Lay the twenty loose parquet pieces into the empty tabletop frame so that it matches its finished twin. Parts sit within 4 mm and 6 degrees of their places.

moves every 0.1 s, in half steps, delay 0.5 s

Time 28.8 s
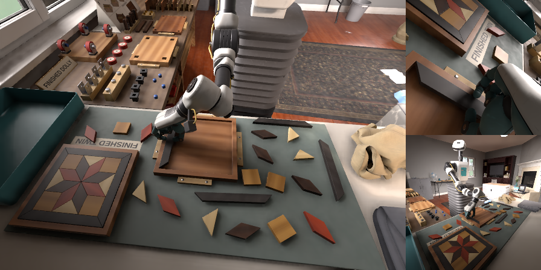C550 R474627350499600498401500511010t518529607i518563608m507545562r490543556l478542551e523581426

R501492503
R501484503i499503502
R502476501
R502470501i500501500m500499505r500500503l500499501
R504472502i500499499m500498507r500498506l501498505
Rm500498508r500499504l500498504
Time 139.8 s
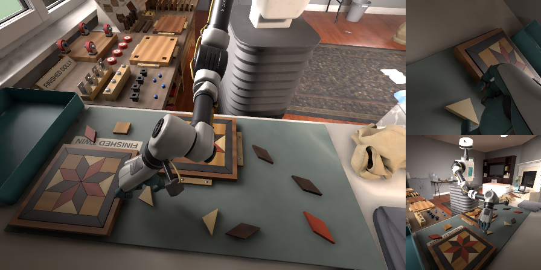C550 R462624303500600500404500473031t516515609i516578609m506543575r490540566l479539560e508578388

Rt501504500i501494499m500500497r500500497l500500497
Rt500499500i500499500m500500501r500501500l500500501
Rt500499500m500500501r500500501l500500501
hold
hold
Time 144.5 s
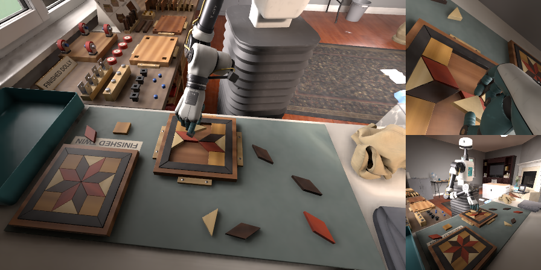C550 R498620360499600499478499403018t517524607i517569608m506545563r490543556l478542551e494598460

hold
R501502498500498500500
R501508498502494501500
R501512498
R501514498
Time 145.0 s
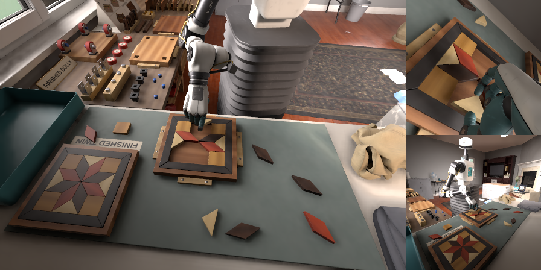C550 R501623365500600500490500401018t517524607i517569608m506545563r490543556l478542551e491595466

R502510501
R503506503
hold
hold
hold
hold
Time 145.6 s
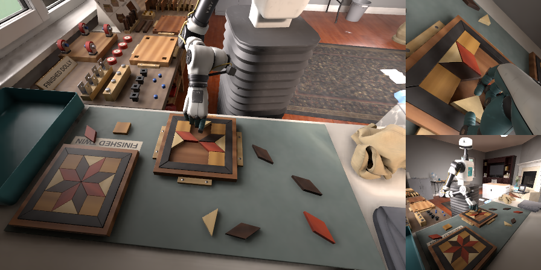C550 R501625364500600501493501400018t517524607i517569608m506545563r490543556l478542551e491595466

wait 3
Rt499505498i501494497
Rt500501500i500498500
Rt500498500i500502500
Rt500496500i500504500
hold
hold
R503496499
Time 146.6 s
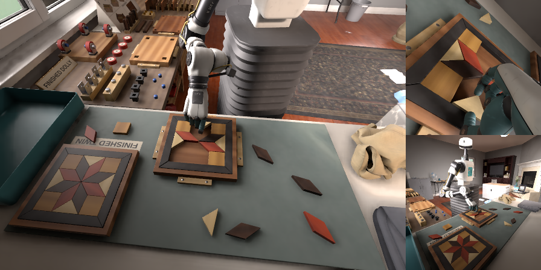C550 R501626365500600500492500400018t517524607i517569608m506545563r490543556l478542551e491595466

R503488499
R505480493499498502500i500501500m500499502r500499501l500499501
R510474476499494502500m500499505r500498504
R517476449500490500500m500500506r500499504l501498505
R529484410500482500500t500501500m500500506r500499507l501499504
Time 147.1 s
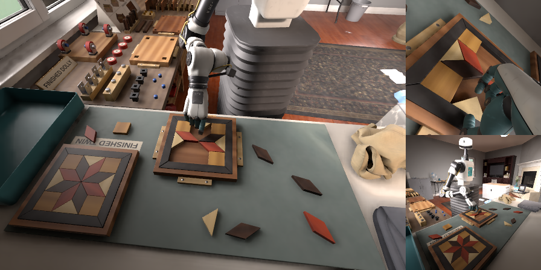C550 R501626365500600501492501400024t517520607i517573608m506545563r490543556l478542551e491595466

R540492378500476500500i500499500m500500505
R546496361500472500500m500499505r500499505l501499503
R546496359500470500500r500500502
R545496363498470499500r500500502l500499503
R545494363498472499500
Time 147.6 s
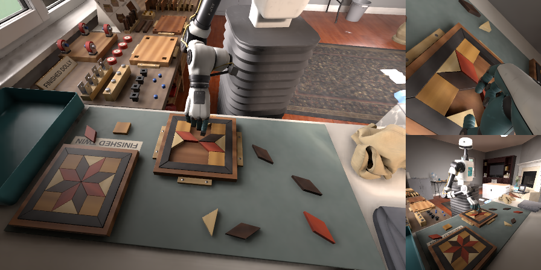C550 R503622356500600500499500400024t517520607i517574608m506545569r490541561l478540555e496599455

R545494363497472501500
R544496364497472501500l500501501
R542498370497472501500
R538496379498476499500
R534496393498478499500
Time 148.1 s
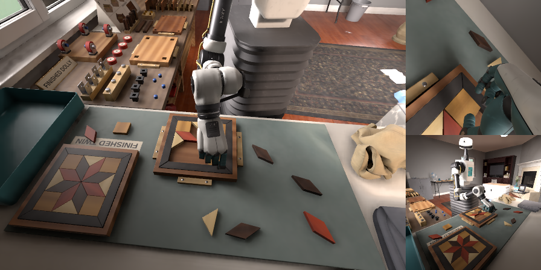C550 R514622323500600501522501403022t517521607i517573608m506544574r490540566l479538559e513600420

R531498407497482501500
R525510426497486501500
R519526445497490501500
R508526471499494502500
hold
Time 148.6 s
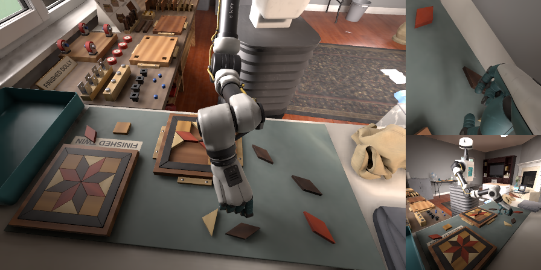C550 R522622295500600501541500409022t517521607i517573608m506544574r490540566l478539559e521587396

R498500499498500499500
R498498504
hold
hold
hold
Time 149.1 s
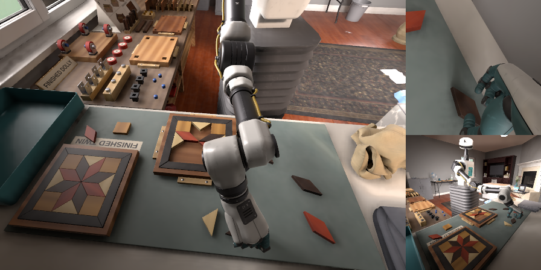C550 R527625280500600500551501414022t517521607i517573608m506544574r490540566l478539560e525569378

hold
R500496504
R500496506
hold
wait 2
R501504503
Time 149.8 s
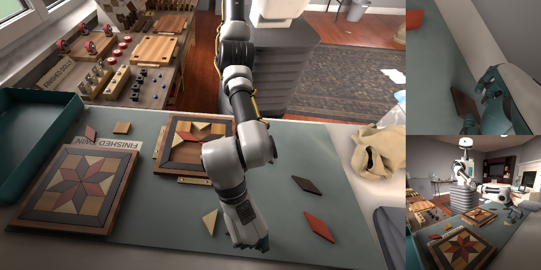C550 R527626280500600500551500414022t517521607i517573608m506544574r490540566l478539560e524569378

R501514503499502502500
R501520503
R504516502
R504508502500500500500
hold
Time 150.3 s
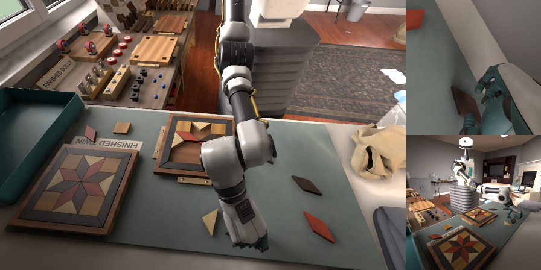C550 R526626280500600500550500414022t517521607i517573608m506544574r490540566l478539560e524570379

hold
Rt500505500i500494500
hold
Ri500494500
Rt500499500i500498499
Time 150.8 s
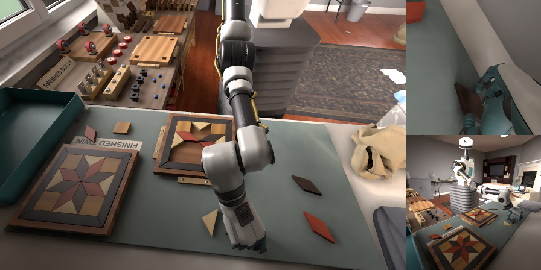C550 R526630280500600500550500413022t517521607i517573608m506544574r490540566l478539560e525569378

Rt500503498i501495497m500500499r500500498l501500499
Rt500506497i501493496m500500497r500500497l501500497
Rt500508497i501493496
Rt501508498i502491497m500500497r500500497l501500497
Rm500500497r500500497l500500498
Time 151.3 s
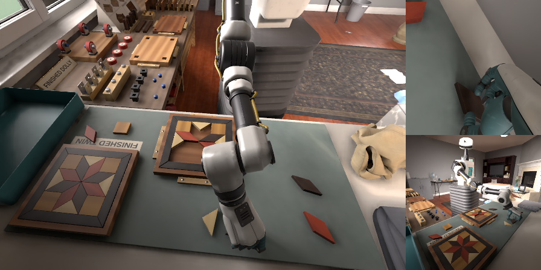C550 R526630280500600500550500413018t517524607i517569609m506544574r490540566l478539560e525569378

Rt501508497m500500497r500500497l500500498
Rm500500497r500500497l500500498
hold
R501488503m500500497r500501497l500501498
R501470503
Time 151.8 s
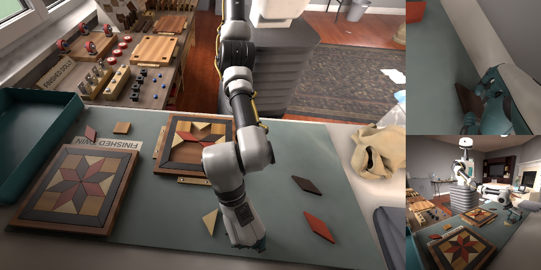C550 R526630280500600500550500413018t517524607i517569608m506544571r490540563l479539556e525569378

R497452507500504500500m500500497l500501498
R492440518500512500500m500501497r499501498
R481448535500524500500
R469468554500538500500
R454488572500554500500r500502499l500501499
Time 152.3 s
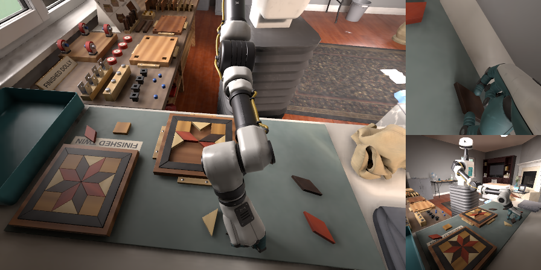C550 R527629280500600500550500413018t517524607i518569608m506544566r490541559l479540553e525569378

R446496586500566500500
R438498595500574500500
R437498599500576500500
R433498602502578501500
R434498605502580501500
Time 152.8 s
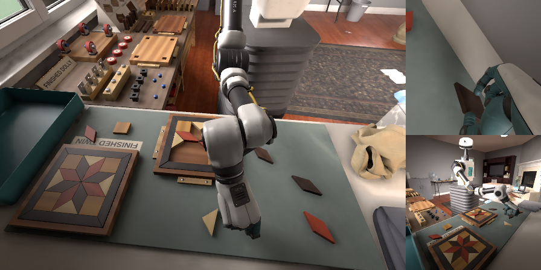C550 R522620287500600499533500406018t518524607i518569608m506545563r490542556l478541551e524579386

R435498603502580501500
R435498603500580500500
R439498594500572500500
R451498575502558501500
R468498550502538501500
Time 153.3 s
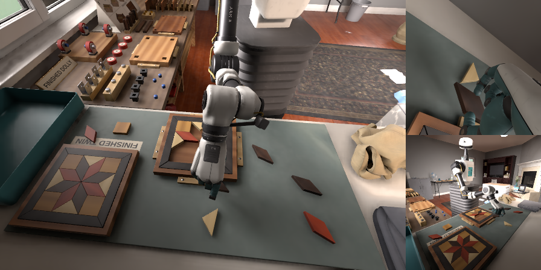C550 R506620312500600499467499406018t518524607i518569608m506545563r490543556l478542551e522597411

R485498524502520501500
hold
hold
hold
hold
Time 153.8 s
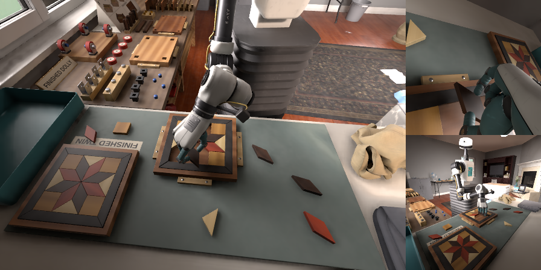C550 R493620332500600499424499435018t518524607i518569608m506545563r490543556l478542551e519601423

hold
R503496499
hold
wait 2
B499500500
B491502500
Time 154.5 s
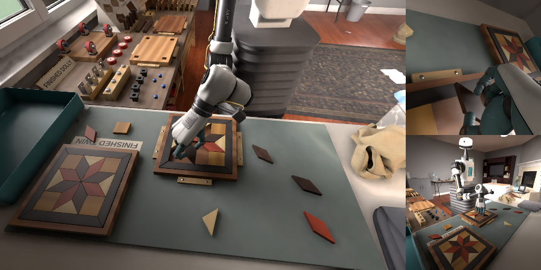C550 R492620333500600499422500437018t518524607i518569608m506545563r490543556l478542551e518601423

B476504500
R503494508 B460507500
B450509501
B450509501
B457507500
B472505500
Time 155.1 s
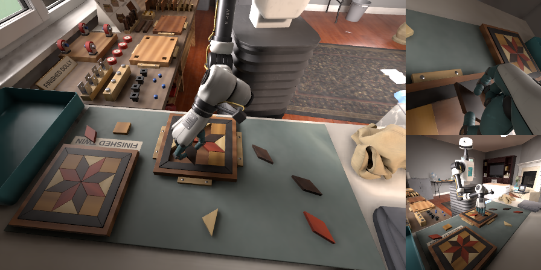C550 R492620333500600500422500437018t518524607i518569608m506545563r490543556l478542551e519601424

hold
hold
hold
hold
hold
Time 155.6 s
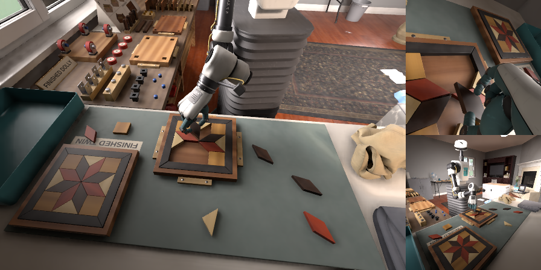C550 R496619360500600499422499437018t518524607i518569608m506545563r490543556l478542551e522601450

hold
hold
hold
hold
hold
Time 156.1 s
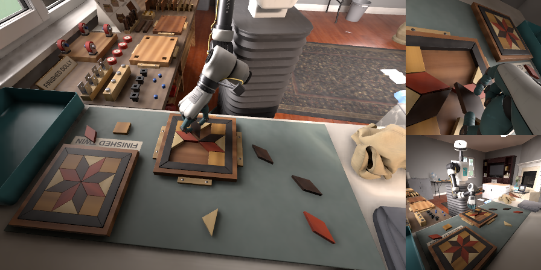C550 R496620358500600500422500437018t518524607i518569608m506545563r490543556l478542551e522601449

hold
R499500502502502501500
R497506501503504503500
R498514499
R502518501
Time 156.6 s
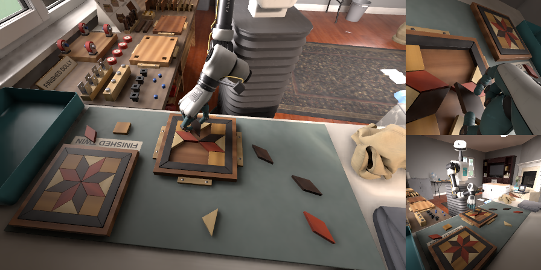C550 R496620359500600500422500437018t518524607i518569608m506545563r490543556l478542551e522601450

R502520501
R503518503
R501512503
R500504504
hold
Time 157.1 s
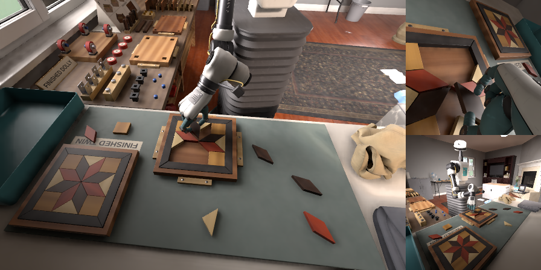C550 R495623359499600501421499438018t518524607i518569608m506545563r490543556l478542551e522601449

hold
hold
R502484501
R502474501
R502476501497498497500
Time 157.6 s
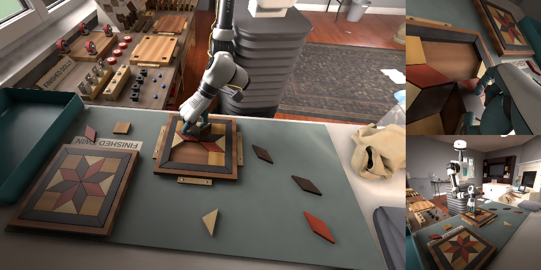C550 R495626359499600501421499438018t518524607i518569608m506545563r490543556l478542551e522602451

R500486500496494494500
hold
hold
hold
R504502502499500502500
R504508502499502502500
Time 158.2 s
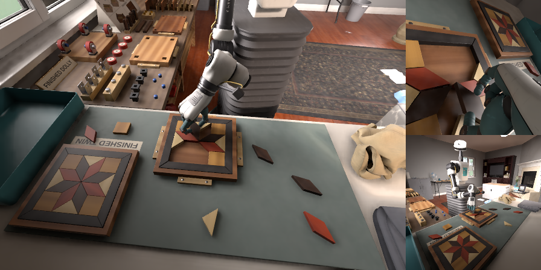C550 R495623359499600500421500438018t518524607i518569608m506545563r490543556l478542551e522601450

R503514503499502502500
R501512503
R501510503
hold
hold
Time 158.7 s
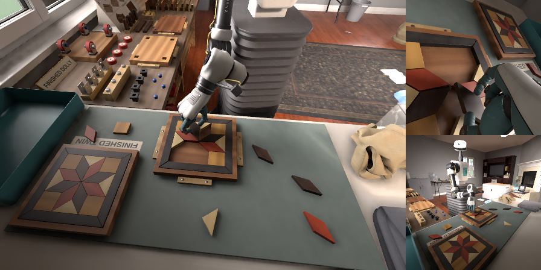C550 R495623359501600499423500436018t518524607i518569608m506545563r490543556l478542551e521602451

R501498503
hold
hold
Rt500504499i500495499
Rt500501500i500499500
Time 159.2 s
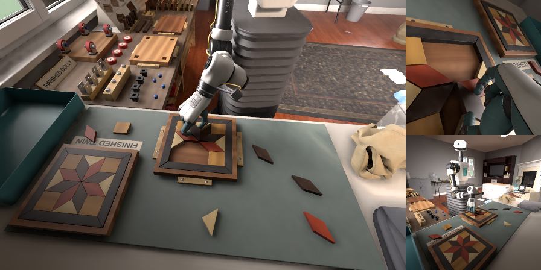C550 R495626359500600499422499437018t518524607i518569608m506545563r490543556l478542551e521602452

Rt500498500i500502500
Rt500496500i500504500
hold
Rt500498500
Ri500503501
hold
R502492501
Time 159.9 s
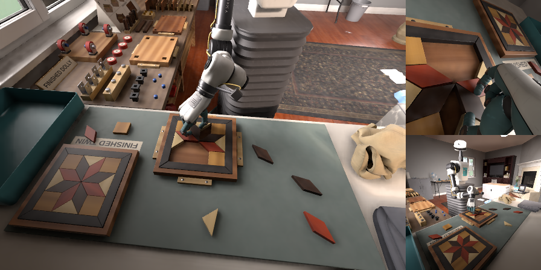C550 R495626359500600499422499437019t518523607i518569608m506545563r490543556l478542551e521602452

R502484501i499502501
R490476502500504500500t498495500i498508499m500499505r500499502l500499501
R470472505500510500500i498506499m500498507r500498506l501498505
R436476508500522500500i499503499m500498508r500498504l500499504
R400486510500534500500t500499500m500500506r500498507l501499506
R373492514502542501500m500501504
R363496516502546501500m500501503r500499505l501499504
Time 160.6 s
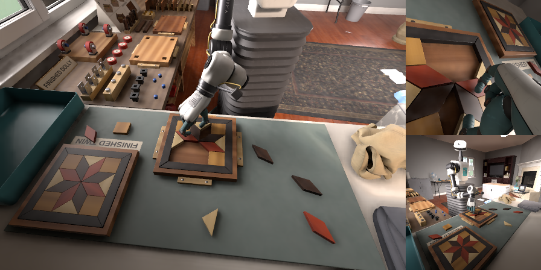C550 R495624359500600499422500437026t517519607i517575609m506544564r490543556l478541551e521602451

R361494515499548502500r500500502l500500502
R363496516499548502500l500500501
R364494514500546500500
R363494516502546501500
R375504514502542501500
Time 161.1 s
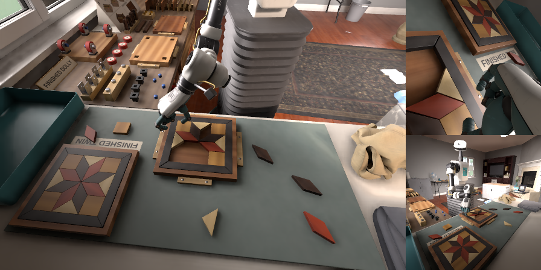C550 R471622362500600500408500460030t516516607i516578608m506544573r490540565l479539558e501596449

R399520512499536502500
R436524508499522502500
R472514505499510502500
hold
hold
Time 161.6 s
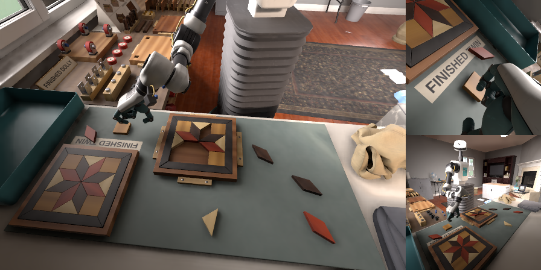C550 R439622365500600500400500497030t516516607i516578608m506544574r490540566l479539559e484585444

hold
R504508500500500500500
R504518500
R504524500
R501518503
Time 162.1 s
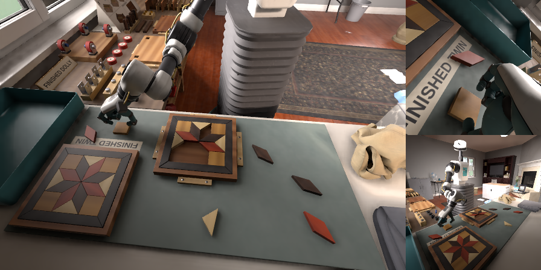C550 R430626366500600500400500508030t516516607i516578608m506544574r490540566l479539559e483583441

R501510503
hold
hold
Rt500504500
Rt500505500
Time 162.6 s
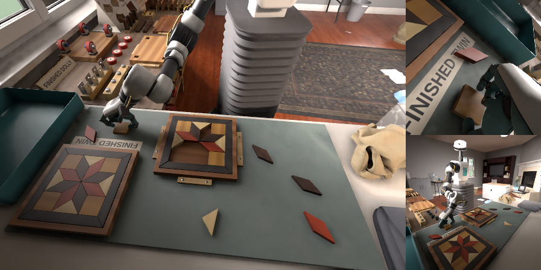C550 R430629366500600500400500508030t516516607i516578608m506544574r490540566l479539559e484584441

Rt500504500
Rt500503499i500495499m500500499r500500499
Rt501507498i502489497m500500497r500500497l500500497
Rt501511497i502486496l501500497
Rt501512497m500500497r500500497
Rt501513496i502487496m500500497r500500497l501501498
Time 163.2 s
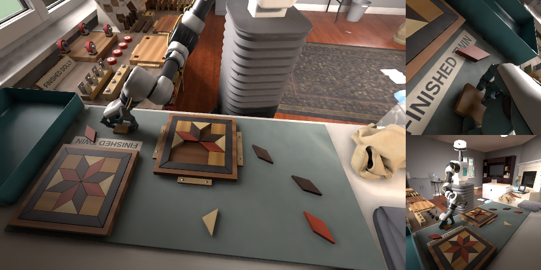C550 R430631366500600500400500507028t516518607i516579608m506544574r490540566l479539559e485584441

Rm500500497l501500498
Ri502486496m500500497r500500497l500500498
Rm500500497r500500497l500500498
hold
R502488501m500500497r500501498l500501498
R502472501
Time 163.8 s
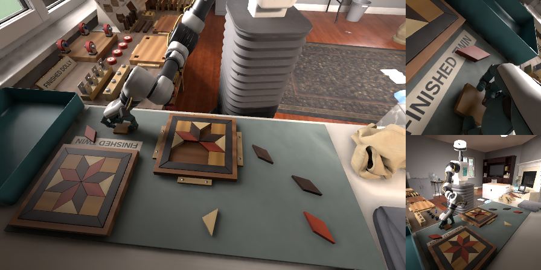C550 R430631366500600500400500507027t516519607i516577607m506544570r490540561l479540556e485584441

R510450496
R527438487m500501498r499501499l500501499
R554444471500502500500
R585466453
R609486442500502500500r500501499
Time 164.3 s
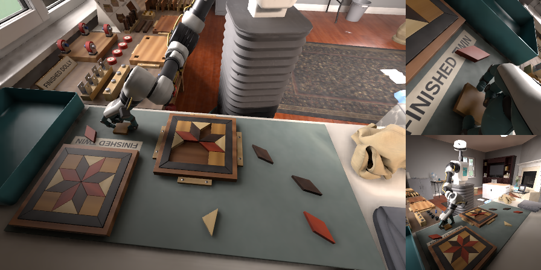C550 R430629366500600500400500508027t517519607i516577608m506544565r490541558l479540552e484584441

R619496435
R619496435
R619496435500502500500
R617496439
R618496437
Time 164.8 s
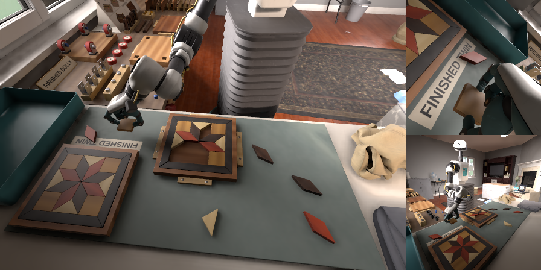C550 R441620359500600500400500508027t517519607i516577608m506545563r490541557l478541552e488584436

R605502442
R585514453
R553518472
R527510487
hold
